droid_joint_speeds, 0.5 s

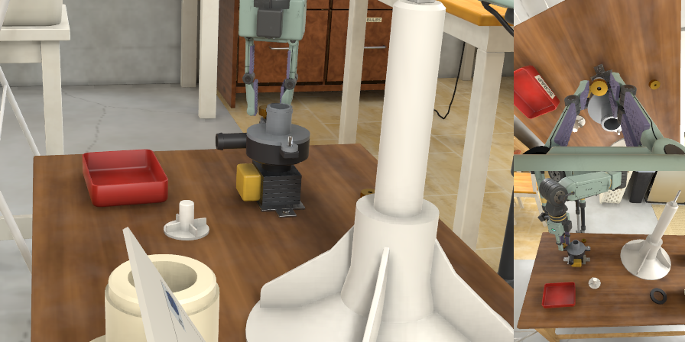R joints -48 101 78 107 76 98 62, 687 -56 779, 0 0 -100, -83 55 0, 32. Torso joints 473. Camera 1211 950 1106, -42 -83 -35, -90 44 4

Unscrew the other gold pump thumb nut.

[0.01, -0.03, -0.01, 0.00, 0.02, 0.02, 1.98, 0.87, 0.003]
